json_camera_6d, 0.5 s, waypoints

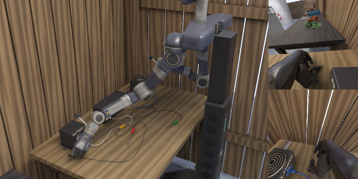R 171 -86 2246, -35 66 67, 65 -34 67, 11, tips 17 29 106, 17 66 108, 7 43 74, -10 40 66, -21 39 59. L -327 349 1631, -45 75 48, 21 -43 88, 12, tips 18 -28 106, 18 -66 108, 6 -44 74, -9 -40 66, -21 -39 60. Base. Camera 1048, -1 -90 -44
{"right": {"position": [0.171, -0.086, 2.246], "rotation": [-0.673, -0.671, 0.311, 0.655, -0.343, 0.673], "gripper": 0.011, "thumb": [0.017, 0.029, 0.106], "index": [0.017, 0.066, 0.108], "middle": [0.007, 0.043, 0.074], "ring": [-0.010, 0.040, 0.066], "little": [-0.021, 0.039, 0.059]}, "left": {"position": [-0.327, 0.349, 1.631], "rotation": [-0.868, -0.496, -0.037, 0.211, -0.433, 0.876], "gripper": 0.012, "thumb": [0.018, -0.028, 0.106], "index": [0.018, -0.066, 0.108], "middle": [0.006, -0.044, 0.074], "ring": [-0.009, -0.040, 0.066], "little": [-0.021, -0.039, 0.060]}, "base": [0.000, 0.000, 0.000]}

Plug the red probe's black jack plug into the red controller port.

{"right": {"position": [0.171, -0.086, 2.245], "rotation": [-0.679, -0.669, 0.303, 0.644, -0.344, 0.683], "gripper": 0.011, "thumb": [0.017, 0.029, 0.106], "index": [0.017, 0.065, 0.108], "middle": [0.007, 0.043, 0.074], "ring": [-0.010, 0.040, 0.066], "little": [-0.021, 0.039, 0.059]}, "left": {"position": [-0.341, 0.369, 1.643], "rotation": [-0.865, -0.502, -0.030, 0.221, -0.432, 0.875], "gripper": 0.012, "thumb": [0.017, -0.028, 0.106], "index": [0.018, -0.066, 0.108], "middle": [0.006, -0.044, 0.074], "ring": [-0.009, -0.040, 0.065], "little": [-0.021, -0.039, 0.060]}, "base": [0.000, 0.000, 0.000]}
